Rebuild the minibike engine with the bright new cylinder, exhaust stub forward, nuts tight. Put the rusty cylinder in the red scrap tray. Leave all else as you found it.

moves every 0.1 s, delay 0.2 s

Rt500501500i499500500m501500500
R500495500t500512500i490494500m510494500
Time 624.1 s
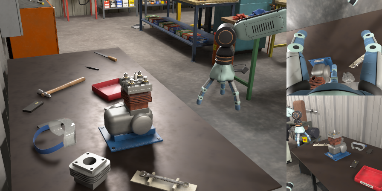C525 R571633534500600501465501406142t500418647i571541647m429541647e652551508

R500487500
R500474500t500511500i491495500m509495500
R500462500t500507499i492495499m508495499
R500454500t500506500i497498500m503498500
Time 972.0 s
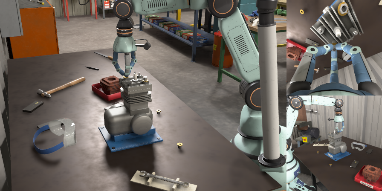C525 R480613554499600501420500440007t500489645i511506645m491505645e567545548

R500501501500557500500
R500501500500555500500
R499501500500556500500
R500501500500557501500
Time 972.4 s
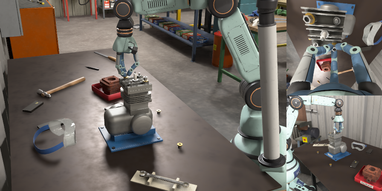C525 R480613554500600501402499519007t500489645i511506645m491505645e567545548

R500501501500556501500
R499501501499555500500
R499501500499555500500
R499501500500557500500
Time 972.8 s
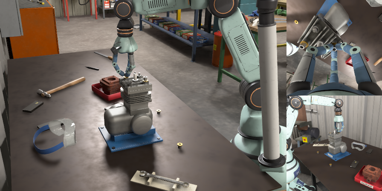C525 R481613554499600501458499591007t500488645i511505645m491505645e567545548

R499501501500555500500
R500501501500556500500
R500501501500556500500
R499501501500557500500
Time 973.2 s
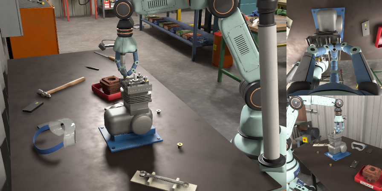C525 R481613554499600500530500595007t500488645i510505645m490505645e567545548

R499501501500556500500
R500501501500553500500t500514492i482490488m517489488
R500501501500533500500t500505498i494496497m506496497
R500501501501512500500t500499500i501500500m499501500
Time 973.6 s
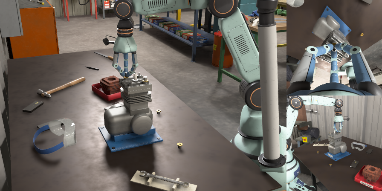C525 R481613554499600500591501541007t500489645i510505645m490505645e567545548

Rt500497500i503501500m498502500
Rt500495500i505502500m496503500
Rt500494500i506504500m494504500
Rt500494501i505503501m494504501
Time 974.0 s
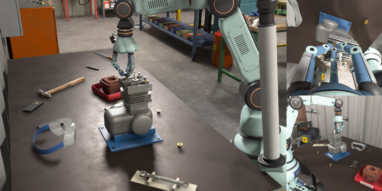C525 R481613554499600501599501512012t500486646i512506646m488506645e568545548

Rt500497501m496503501
Ri501501501
hold
hold
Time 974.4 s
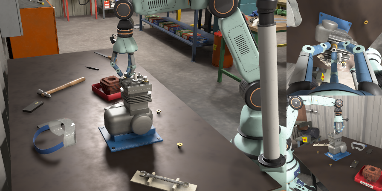C525 R481613554499600501599501513024t500480646i517509646m483510646e568545548

R499497500500475500500
R499495500500451500500
R500495500500442499500
R501497501500442499500
R502499501500440500500m499505502
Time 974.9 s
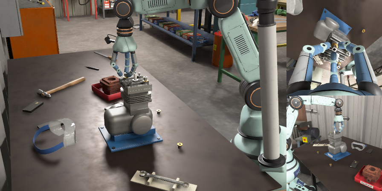C525 R480612554499600501588501547024t500480647i517510647m481506646e567545548

R501499500500441500500
R500500500500442500500
R499500500500441500500m500499500
R500500500500442500500
